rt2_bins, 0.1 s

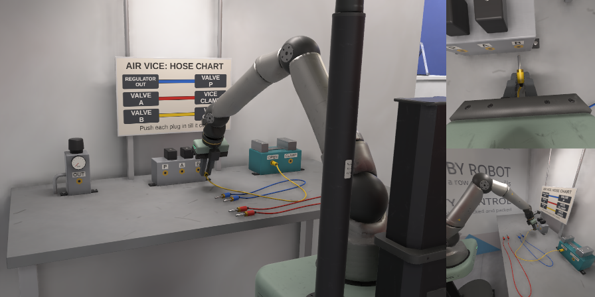R 674 100 56, 42 0 -91, 2 -100 0, 14. Base. Camera -667 639 438, 89 -40 -20, -41 -91 2

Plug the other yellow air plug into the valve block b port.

0 128 128 128 128 128 127 255 128 128 128
